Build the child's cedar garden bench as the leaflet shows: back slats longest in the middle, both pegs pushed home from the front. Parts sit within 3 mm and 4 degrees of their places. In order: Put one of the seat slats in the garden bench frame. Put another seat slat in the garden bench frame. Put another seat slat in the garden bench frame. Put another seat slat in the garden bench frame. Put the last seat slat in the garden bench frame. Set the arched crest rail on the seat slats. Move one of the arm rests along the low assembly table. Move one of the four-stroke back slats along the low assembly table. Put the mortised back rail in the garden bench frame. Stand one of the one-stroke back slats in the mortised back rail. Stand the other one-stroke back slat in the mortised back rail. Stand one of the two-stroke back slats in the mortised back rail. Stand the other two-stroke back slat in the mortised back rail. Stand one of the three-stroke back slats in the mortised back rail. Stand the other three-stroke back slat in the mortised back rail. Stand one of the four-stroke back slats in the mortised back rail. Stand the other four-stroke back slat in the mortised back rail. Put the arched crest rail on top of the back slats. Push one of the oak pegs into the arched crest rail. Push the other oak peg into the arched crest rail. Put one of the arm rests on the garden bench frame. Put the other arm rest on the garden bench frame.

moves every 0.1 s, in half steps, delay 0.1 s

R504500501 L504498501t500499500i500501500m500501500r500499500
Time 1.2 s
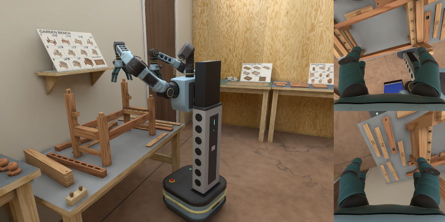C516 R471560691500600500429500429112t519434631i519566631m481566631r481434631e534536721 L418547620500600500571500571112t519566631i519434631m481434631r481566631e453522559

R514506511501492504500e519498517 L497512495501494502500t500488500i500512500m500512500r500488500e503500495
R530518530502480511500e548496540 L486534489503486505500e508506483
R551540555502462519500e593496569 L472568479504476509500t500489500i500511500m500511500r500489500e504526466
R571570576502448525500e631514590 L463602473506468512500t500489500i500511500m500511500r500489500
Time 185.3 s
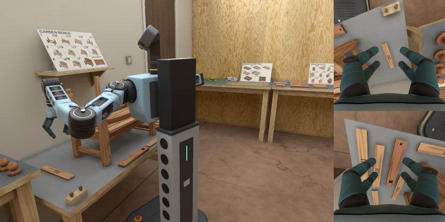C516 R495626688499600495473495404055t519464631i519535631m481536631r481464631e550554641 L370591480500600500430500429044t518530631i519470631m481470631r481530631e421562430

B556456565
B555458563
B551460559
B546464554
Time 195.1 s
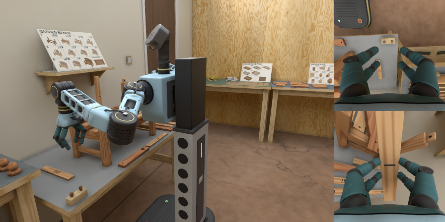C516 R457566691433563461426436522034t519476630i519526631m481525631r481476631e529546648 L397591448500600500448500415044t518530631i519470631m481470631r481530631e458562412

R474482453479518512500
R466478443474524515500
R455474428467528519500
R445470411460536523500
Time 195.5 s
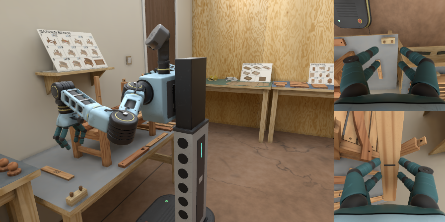C516 R452563686427556461432435534034t519476630i519526631m481525631r481476631e537548646 L397591448500600500448500415044t518530631i519470631m481470631r481530631e458562412

R436466397453542526500
R432466388450546528500
R432468388450546529500
R438474397453542526500
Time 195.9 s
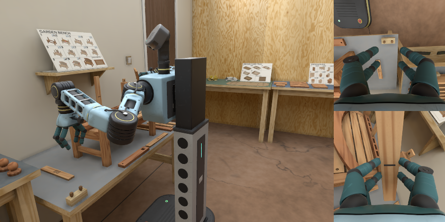C516 R441558670412536469453439563034t519476630i519526631m481525631r481476631e549548642 L397591448500600500448500415044t518530631i519470631m481470631r481530631e458562412

R445480409460538523500
R449482418464534520500
R452486425469532519500
R452488425469532518500
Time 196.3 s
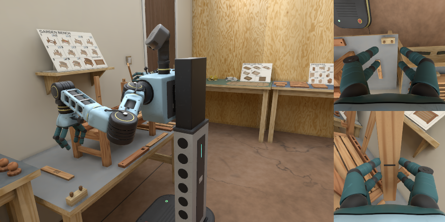C516 R431554657403520483475450583034t519476630i519526631m481525631r481476631e555546638 L397591448500600500448500415044t518530631i519470631m481470631r481530631e458562412

R448492424469532518500
R448494424470532516500t500518494i500469486m500468486
R448496431472530514500
R453498438476526513500
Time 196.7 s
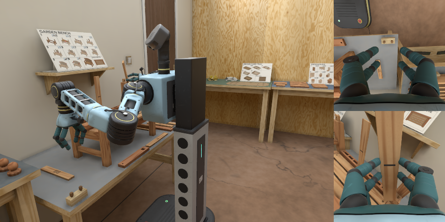C516 R424553647401510495491460591034t519476630i519526631m481525631r481476631e554542639 L397591448500600500448500415044t518530631i519470631m481470631r481530631e458562412

R460502450479526512500
R463508456479528510500e443658514
R458514451479528510500
R445524438480530508500
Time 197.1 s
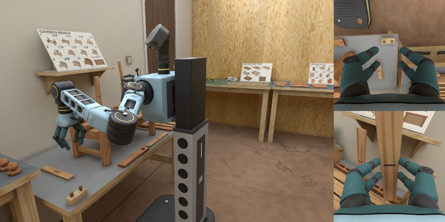C516 R416552638401503511510473596033t519476630i519525631m481525631r481476631e548553642 L397591448500600500448500415044t518530631i519470631m481470631r481530631e458562412

R430532428477534509500
R415538425475538509500e329682434
R403546424475542511500e317660404
R395550432477540511500e326624392
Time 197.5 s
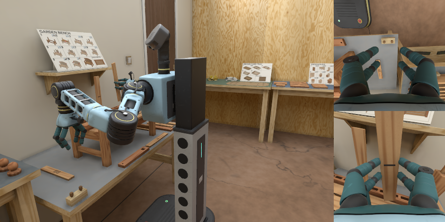C516 R406558629404501528528485595033t519476630i519525631m481525631r481476631e529583638 L397591448500600500448500415044t518530631i519470631m481470631r481530631e458562412

R393554446479536510500e349588391
R405550468484526509500e385552410
R421542488490518506500e422526437
R447530500e453512462
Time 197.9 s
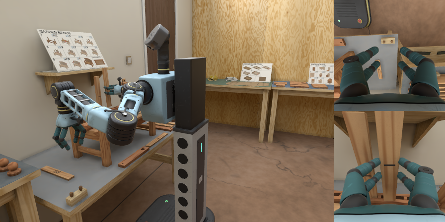C516 R389566622411501545545497589033t519476630i519525631m481525631r481475631e504600623 L396591448500600500448500415044t518530631i519470631m481470631r481530631e458562412

R470518505e475504482
hold
hold
hold
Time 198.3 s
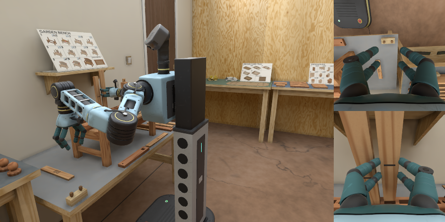C516 R384569623412500548548498588033t519476630i519525631m481525631r481476631e498601618 L397591448500600500448500415044t518530631i519470631m481470631r481530631e459562412

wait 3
R503498503
R505498503
hold
R503500503
hold
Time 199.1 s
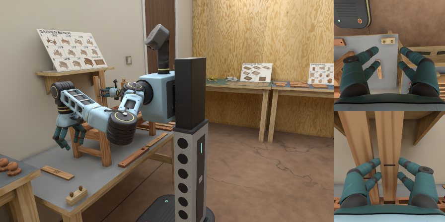C516 R384569623412500548548498588033t519476630i519525631m481525631r481476631e498601618 L397591448500600500448500415044t518530631i519470631m481470631r481530631e459562412

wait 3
R504500501498500500500
R506504501
R506508501
R506512501498500501500
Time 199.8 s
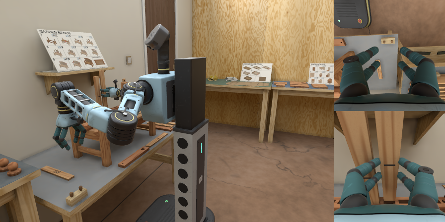C516 R384569623412501548548499588033t519476630i519525631m481525631r481476631e498601618 L397591448500600500448500415044t518530631i519470631m481470631r481530631e459562412

R504514501
R504514501
R502512500
R502512500
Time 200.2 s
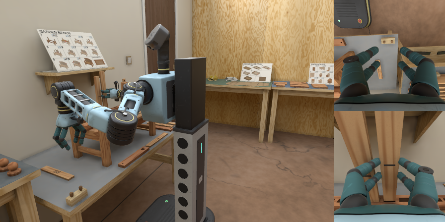C516 R384571623412501548548500588033t519476630i519525631m481525631r481476631e500602618 L397591448500600500448500415044t518530631i519470631m481470631r481530631e459562412

R502514500
R504514501
R504514501
R504514501
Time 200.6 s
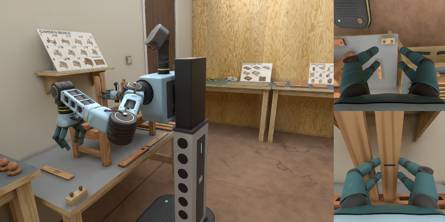C516 R384574623412501548548500588033t519476630i519525631m481525631r481475631e500603617 L397591448500600500448500415044t518530631i519470631m481470631r481530631e458562412

R502514500
R502514500
R502514500
R502514500
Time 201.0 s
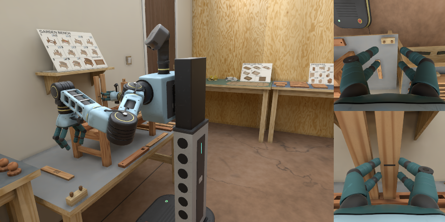C516 R384576623412501548548500588033t519476630i519525631m481525631r481475631e501604616 L397591448500600500448500415044t518530631i519470631m481470631r481530631e458562412

R504512501e505500505
R504512501e505498505
R504510501e505498505
Re504500501
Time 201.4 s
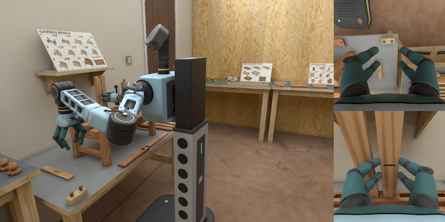C516 R384578623412501548548500588033t519476630i519525631m481525631r481475631e502604616 L397591448500600500448500415044t518530631i519470631m481470631r481530631e458562412

hold
hold
hold
hold
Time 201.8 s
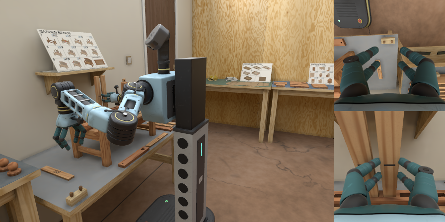C516 R384578623412500548548500588033t519476630i519525631m481525631r481475631e502604616 L397591448500600500448500415044t518530631i519470631m481470631r481530631e458562412

R502500500500500500500
hold
hold
Rt500517495i500469486m500468485
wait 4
Rt500516495i500472488m500472487r500526489
Rt500507498i500487496m500486496r500512497
Rt500499500i500501500m500501500r500499500
Rt500498500i500503500m500503500r500498500
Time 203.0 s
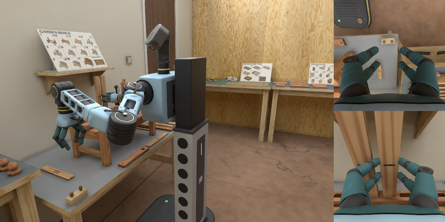C516 R384578623412500548548500588034t519475630i519525630m481525630r481475631e502604616 L397591448500600500448500415044t518530631i519470631m481470631r481530631e458562412

Rt500497500i500503500m500503500r500497500
hold
R504498501
R518498494
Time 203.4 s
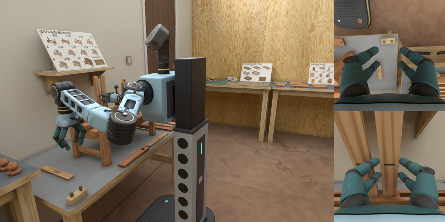C516 R384579623412500548548500588041t519472631i519528631m481528631r481472631e502604616 L397591448500600500448500415044t518530631i519470631m481470631r481530631e458562412

R539500484
R563500476499500498500
R584498474495502495500r500499500e556508505
R600494505487510485500t500499500i500501500m500501500e559498520
